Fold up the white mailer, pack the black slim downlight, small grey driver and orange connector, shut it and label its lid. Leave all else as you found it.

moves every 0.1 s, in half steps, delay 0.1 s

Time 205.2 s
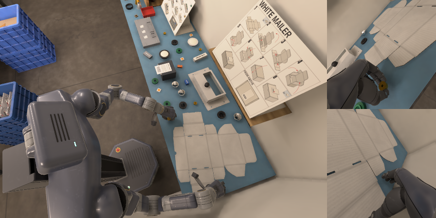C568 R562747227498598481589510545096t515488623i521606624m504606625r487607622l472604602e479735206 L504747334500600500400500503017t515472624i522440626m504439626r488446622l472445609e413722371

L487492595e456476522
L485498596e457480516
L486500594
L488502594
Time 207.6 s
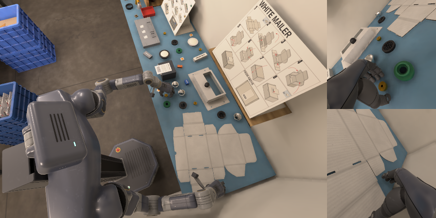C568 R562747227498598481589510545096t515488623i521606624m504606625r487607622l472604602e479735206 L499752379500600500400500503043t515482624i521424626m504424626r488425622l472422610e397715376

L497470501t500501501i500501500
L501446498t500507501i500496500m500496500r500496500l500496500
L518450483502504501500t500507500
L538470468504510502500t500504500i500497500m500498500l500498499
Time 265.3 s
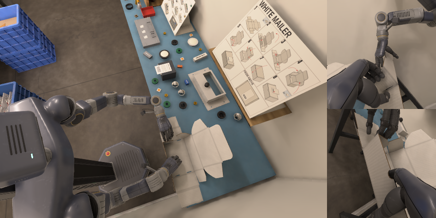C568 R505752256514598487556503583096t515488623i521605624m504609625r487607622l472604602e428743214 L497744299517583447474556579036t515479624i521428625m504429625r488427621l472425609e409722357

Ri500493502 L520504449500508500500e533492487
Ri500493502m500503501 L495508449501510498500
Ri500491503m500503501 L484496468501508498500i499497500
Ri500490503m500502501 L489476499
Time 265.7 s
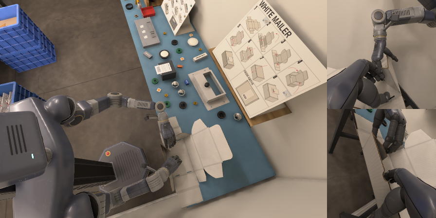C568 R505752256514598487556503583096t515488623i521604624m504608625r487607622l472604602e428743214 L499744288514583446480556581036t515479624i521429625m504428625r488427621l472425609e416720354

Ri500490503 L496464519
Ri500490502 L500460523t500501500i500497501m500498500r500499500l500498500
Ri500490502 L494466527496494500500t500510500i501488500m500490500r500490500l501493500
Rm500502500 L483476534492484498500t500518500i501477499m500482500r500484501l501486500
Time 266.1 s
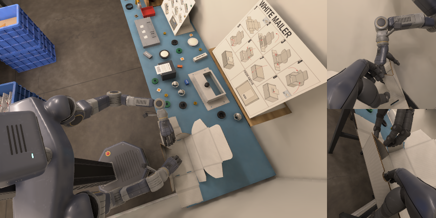C568 R505752256514598487556503583096t515488623i520602625m504607626r487607622l472604602e428743214 L498737292514583446480556580039t515480624i520425626m504426625r488426621l472424609e416719356

Ri501489502 L474482541490476497500t500521500i501479499m500480500r500482501l500483498e430528506
L473482540489474496500i500489500r500486500e425530498
L474484538489474496500l499493497e428532489
Ri501489503 L474484538489474496500t500499500i500503501m500501500r500498499l499499499
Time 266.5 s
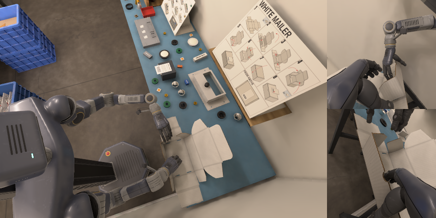C568 R505752256514598487556503583096t515488623i520602625m504607626r487607622l472604602e428743214 L493732301527578443468563571082t515501624i521403625m504405625r488405622l473407608e403724357

L481488526483478497500t500491500i500511500m500506500r500509499l500506502
L493494508473484499500t500498500i500501500m500501500r500506500l500501501
L501498494466486499500t501487500i500506500m500504500r500504500l500499500
L500500491466486499500t500501500i500499500m500501500r500498500l499495498
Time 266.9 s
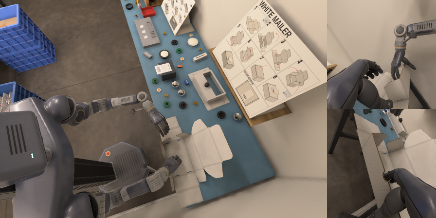C568 R505752256513598487556503583096t515488623i520602625m504607625r487607622l472604602e428743214 L490730305538567436459574554074t515497624i521408626m504408625r488411622l473410609e390732350

L500502491465486501500
Rm500501499 L500502493465488501500t500504500i500499500m500501500r500499500l500499500
L500502493465488501500t500505500i500497500m500497500r500497500l499495498
L500504493465488501500
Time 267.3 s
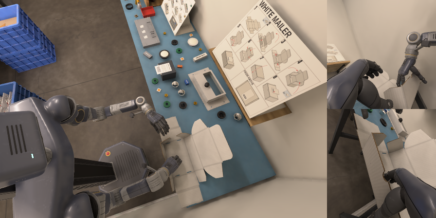C568 R505752256513598487556503583096t515488623i520602625m504608625r487607622l472604602e428743214 L490729303546546424455586524073t515497625i521409626m504409625r488408622l473408608e385739334

Rm500499500 L501504494474492501500
Ri502489502 Lr500499500e499506474
L501500498e505504480
Le506504481
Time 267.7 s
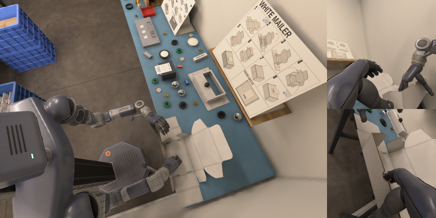C568 R505752256513598487556503583096t515488623i520603625m504607625r487607622l472604602e428743214 L490729302548537421454588512078t515500625i521407626m504407625r488406622l472405607e384741327

Rt501500500 Le506504481
L501500498493498500500t500502500i500497500m500497500r500497500l500499499
L498502496478494501500
L499504495467490502500l501500500
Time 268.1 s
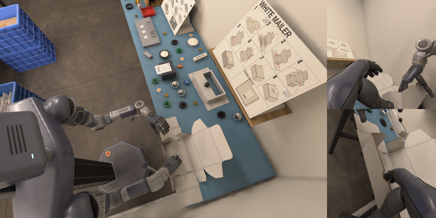C568 R505752256513598488556503583096t516488623i521603625m504607625r487607622l472604602e428743214 L490729302549533420453588508081t515501625i521405626m504405625r488405622l472405606e385742323

Rt499500500 L497506494464490502500
L497506494463492504500
L496506495463492504500
L496508495465492505500l500499500
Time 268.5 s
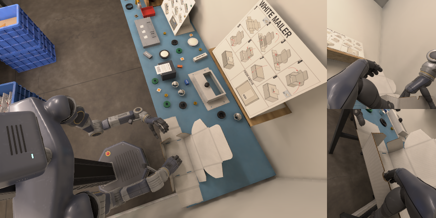C568 R505752256513598488556503583096t515487623i521603625m504607625r487607622l472604602e428743214 L490729301554512417452585480083t515502625i521404626m504404625r488403622l473405607e381743314

L493508496465494505500
L493508496464496507500l499499500
L492508498464496507500
L490510497464496507500
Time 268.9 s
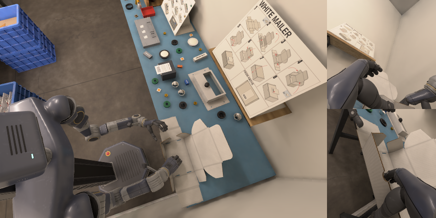C568 R505752256513598488556503583096t515488623i521603625m504607625r487607622l472604602e428743214 L488730300558492419449574456083t515502625i521404626m504404625r488403622l472403606e378742306

L488512498465496510500
L485512498464498511500
L482512499465500512500e486486444
L478516499466500515500
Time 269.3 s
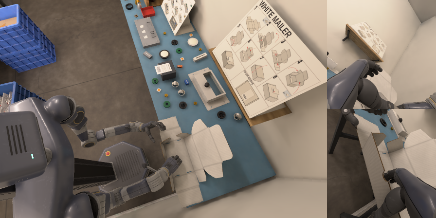C568 R505752256513598488556503583096t515488623i521603625m504607625r487607622l472604602e428743214 L485732300561474425446555437083t515502625i521404626m504404625r488403622l472403606e375741296

L475520500467502518500
L469526501470504520500e470480460
L465532505473504524500e458482476
Ri502488503 L465540510477504528500e452482487
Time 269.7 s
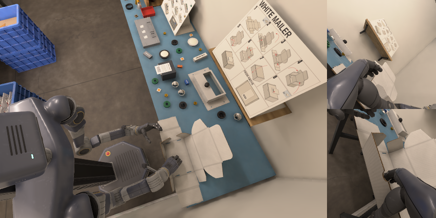C568 R505752256513598488556503583096t515488623i521603625m504607625r487607622l472604602e429743214 L479736301565466432439530427083t515502625i521404626m504404625r488403622l472403606e370736284

L466548515480502530500e457484494
L472556521486502533500e465486496
L479562525492502534500
L486564529498502536500
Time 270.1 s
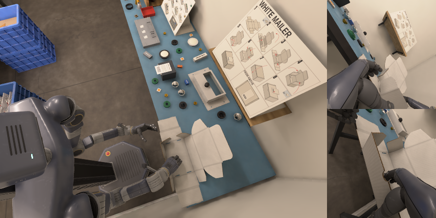C568 R505752256513598487556503583096t515488623i521603625m504607625r487607622l472604602e428743214 L472748305571473435433504426083t515502625i521404626m504404625r488403622l472403606e361733282

L490564529501502535500
Rt501501500 L493546524503500527500
L498522512
hold
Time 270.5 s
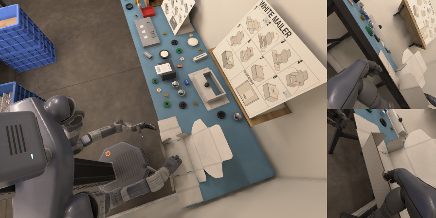C568 R505752256513598487556503583096t515489623i521603625m504607625r487607622l472604602e428743214 L469760310575490434433490426083t515502625i521404626m504404625r488403622l472403606e358732284

Rt499499500
Rt499499500
hold
L503500499
L505500499
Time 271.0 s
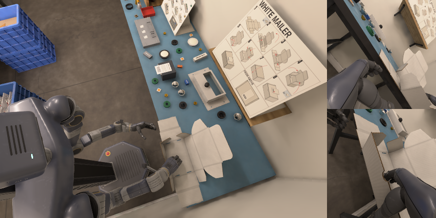C568 R505752256513598487556503583096t515487623i521603625m504607625r487607622l472604602e428743214 L469760310574490434433490426083t515502625i521404626m504404625r488403622l472403606e358732284

hold
hold
hold
L518498489498500508500
L535494479496502516500
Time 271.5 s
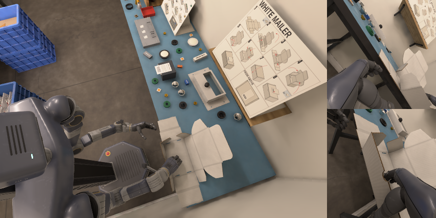C568 R505752256513598488556503583096t515488623i521603625m504607625r487607622l472604602e428743214 L470760310574490434433490426083t515502625i521404626m504404625r488403622l472403606e358732284

L542492475495502518500
L538488478496500519500
L524464491502500513500
L510438503509500505500
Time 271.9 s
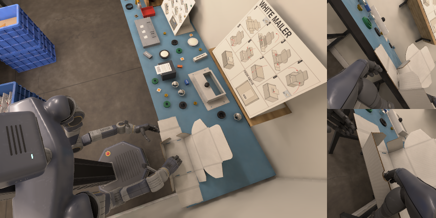C568 R505752256513598488556503583096t515488623i521603625m504607625r487607622l472604602e428743214 L478759305575497434434479427083t515502625i521404626m504404625r488403622l472403606e357733287

L504428509511502504500
L505430512512504502500
L513450510514510496500
L521476507515520490500
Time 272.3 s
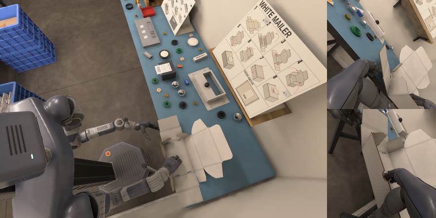C568 R505752256513598487556503583096t515488623i521603625m504607625r487607622l472604602e428743214 L479745307574505432434483427083t515502625i520404626m504404625r488403622l472403606e353733292

L528496507516526488500
L531502506517528487500i501500499
Rt501501500 L532504504516530488500
L535502504517530491500
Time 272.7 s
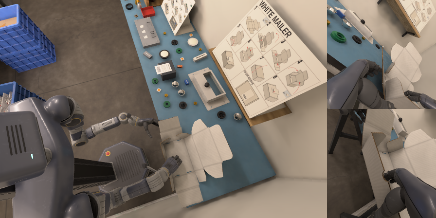C568 R505752256513598487556503583096t515488623i521603625m504607625r487607622l472604602e428743214 L484742308559508420419499441083t515502625i521404625m504404625r488403622l472403606e366740300

Ri501488502 L539498500517530498500i501500500
Rt499499500 L545494498515530506500
Ri501489503 L548494497515530511500
R499520495491498508500 L548494497516530512500
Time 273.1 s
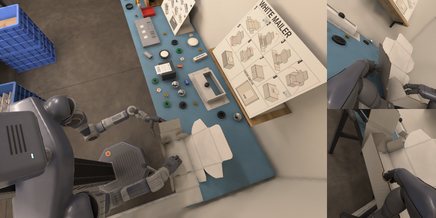C568 R505752256513598487556503583096t516488623i521603625m504607625r487607622l472604602e428743214 L491742308542516411409504458083t515502625i521404625m504404625r488403622l472403606e378742308

R501522494489490507500 L556496495516524509500
R505520491489482507500 L567500492514516508500t500501500i500499501l500499500
R506522490491480508500 L574500492510512506500
R508522491492478507500i502490502 L576500493508512507500t500502500i500496500m500498500r500498500l500498499
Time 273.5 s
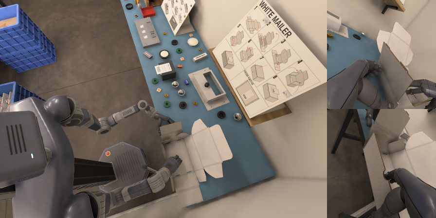C568 R506752256514598488550504586096t515488623i520602625m504607625r487607622l472604602e430743215 L503742307524528407403501476083t515503625i521405625m504404625r488403622l472403606e396741319

R508522491490478506500 L575502494504514505500
R506522490489480507500i503491502 L575502497501514503500t500503500i501495500m500497500r500497500l500496498
R503522490489486507500 L575504497499514502500
L572502495498514503500i500500499
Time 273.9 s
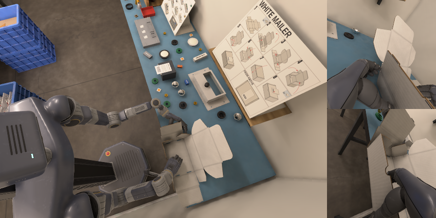C568 R508752255516598490537504593096t515488623i520603625m504607625r487607622l472604602e434742215 L519742306512532406401498487091t514507624i521400625m504402625r488401622l472402606e414735327

Ri503489502 L542500483499518506500t502497501i499502500
Ri503489503 L511498469499520506500t503496501
Ri503488503 L487500470500514504500t503495501
Ri504488503 L473500475501508503500t503496501
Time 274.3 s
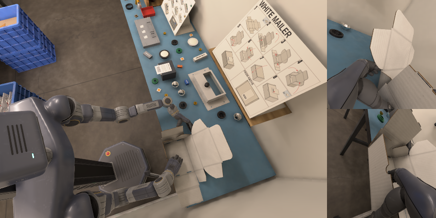C568 R508752255516598490534504594096t515488623i520603625m504607625r487607622l472604602e434742215 L527742302496530405400495502091t514507624i521400625m504401625r488400622l473401605e429725331

L466500478501504503500t503498500
L466500478501502503500t503500500i501500500
L467500477
L469502478
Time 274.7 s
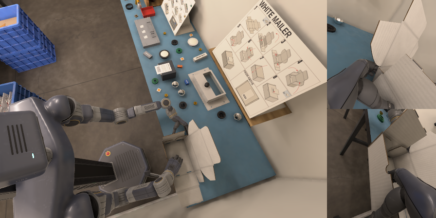C568 R508752255516598490535504594096t515488623i521603625m504607625r487607622l472604602e434742215 L521742299493531405400493505089t515504625i521399625m504401625r488400622l473401605e424729329

L479502481t502502500i500502500
L492502482500498500500t502505499i500500501m500497500r500497500l499497498
L499502486499492497500t502506499
R496522495 L501502491500486496500t503506499i500499500m500497500r500497500l499496498
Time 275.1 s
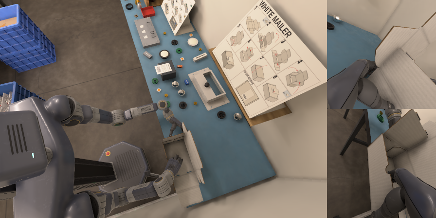C568 R508751255516598490535503594096t515488623i521602625m504607625r487607622l472604602e434742215 L518741296495531405400494504093t514506624i521398625m504398625r488398622l473401605e419732327

L500500496500480496500t503507498i500498499m500498500r500497500
L500500500500476496500
L496502502500470496500t505504499
L493502505500464496500t505502499
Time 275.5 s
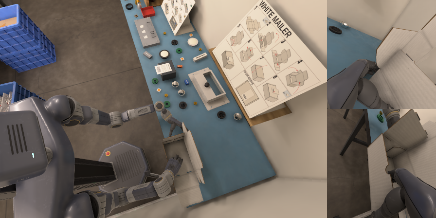C568 R508752255516598491535503594096t515488623i521602625m504607625r487607622l472604602e434742215 L518741298509531405401497489096t514512622i521397625m504396625r488395622l472397603e412736324

L488500505503460495500t505500500
L486500504503460495500t506498500
L485500503500460496500t506497501
L487500499500460496500t505493502i500502501m500503500r500503500l500502501
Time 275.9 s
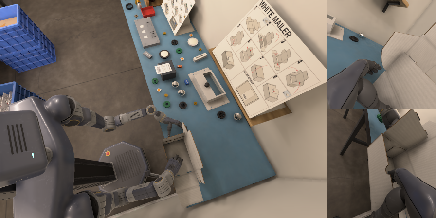C568 R508751255516598490535503594096t515488623i521602625m504607625r487607622l472604602e435742215 L517741301533532411406501466096t514513622i521396624m504396625r488395622l472397603e402740319

L489498496503468495500t507493503
L489498491503476495500t504492503i500505501m500504500r500503500l500502501
Rt499501500i504490502 L490500490501476494500t502491503m501500500r500503500l500502501
L492502486501478494500t502483503i499507501m500502500r500506500l500504502
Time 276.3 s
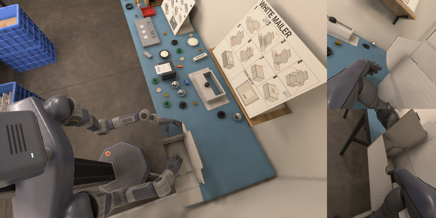C568 R508751255516598490535504594096t515488623i521601625m504607625r487607622l472604602e435742215 L514740304552531421416505447096t514510623i521399626m504399625r488398622l472399604e391742315

L496504484502486497500t502469503i499513502m500506501
Rt500499500 L497506485502492497500t503465501i499515502m500508501
Ri505491502 L501504487t505462496i500517500m500510500r500502500l500502501
L499502490501494498500t504476494i500512499m500508499r500503500l500503501
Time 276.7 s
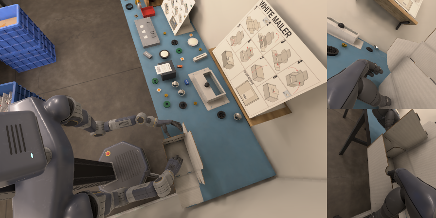C568 R509751255516598490535503594096t515488623i520601625m504607625r487607622l472604602e435742215 L512740303560530426421509440052t513478626i520415628m504406626r488404622l472403606e386743313

L498502496500496496500t501526499i501493498m500504500r500507500l501506502
L496502500t500527501i501500499m500512500r500517500l500511503
Rt501501500 L495502497501500498500t500536499i500493499m500503500r500507500l500505502
L494502490501500498500t501527497i500498499l500502501
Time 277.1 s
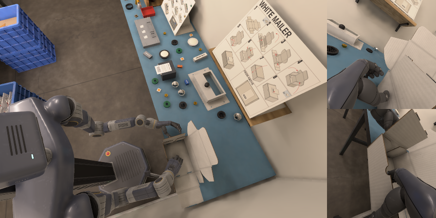C568 R509751255516598490535503594096t515487623i521601625m504607625r487607622l472604602e435742215 L512739302562529427422511438049t514480624i521417626m504414626r488413622l472410609e384743312

L495502488501500498500t502524498
Ri505491502 L495502485502502497500t502510500m500499500r500499500l500501500
L495498481508504491500t502496502i500504500m500503500r500501500
Rt499499500 L495496481514506487500t503480500i500511500m500507499
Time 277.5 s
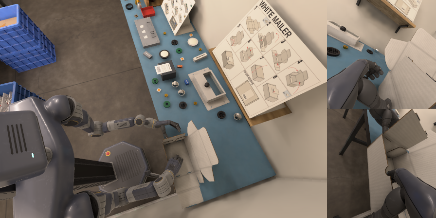C568 R509751255516598490535503594096t516488623i521600626m504607625r487607622l472604602e435742215 L511739303563528428423513438063t513493623i521415625m504415625r488415622l472413610e383743312

L500498484512504491500t505468495i499518498m500510498
L504500489505500496500t503505500i500496500m500497500
Lt502519502m500494501
Rt500501500 Lt501528502
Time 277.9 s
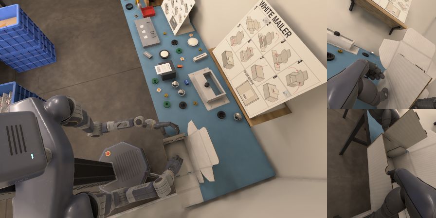C568 R509751255516598490535503593096t515487623i521601625m504607625r487607622l472604602e435742215 L510738300563530428422523441030t515470622i521428625m504422624r488415622l472413609e382743312

Lt502525501i500496500
L499504490t502523500
Lt503521499
Lt504519499
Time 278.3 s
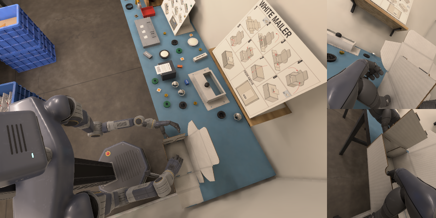C568 R509751255516598490535503593096t515488623i521600626m504607625r487607622l472604602e435742215 L510738302564529429423523440057t513488624i521416625m504416625r488415622l472413609e382743312

Lt505518499
L500504484
hold
L499500497500500500500t506515498
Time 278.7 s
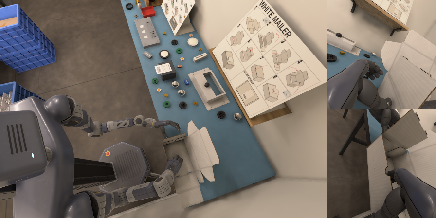C568 R509751255516598490535503593096t515488623i521599626m504607625r487607622l472604602e435742215 L510738303564529429423523441061t513492624i521416625m504416625r488415622l472413609e382743312

hold
L501500494t506510499
Lt505505499
Lt505502500
Lt505499499
L501500498500500500500t505497500
